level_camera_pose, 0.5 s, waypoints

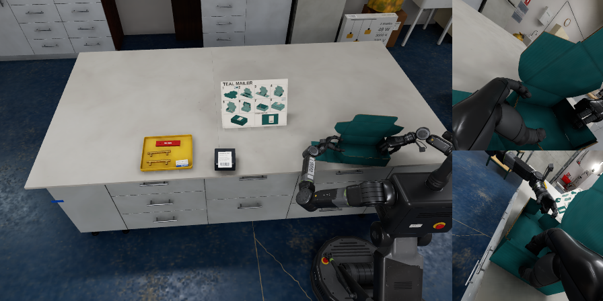R 937 1415 1182, -20 98 2, -98 -20 8, 13, tips 15 34 124, 22 62 123, 6 62 122, -10 44 59, -21 40 55. L 682 1389 1222, 97 24 -10, -11 2 -99, 66, tips 22 -8 125, 25 -86 126, 14 -91 125, -10 -41 65, -21 -40 58. Base. Camera 1466, 0 76 65, 100 0 0
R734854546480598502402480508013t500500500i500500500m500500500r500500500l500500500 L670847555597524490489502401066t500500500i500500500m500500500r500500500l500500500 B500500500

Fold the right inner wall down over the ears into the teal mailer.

R735854546479598501403479509000t505540478i499495498m500496499r500500499l500501497 L671851555596524489489499401068t494501499i499498500m492503501r500500499
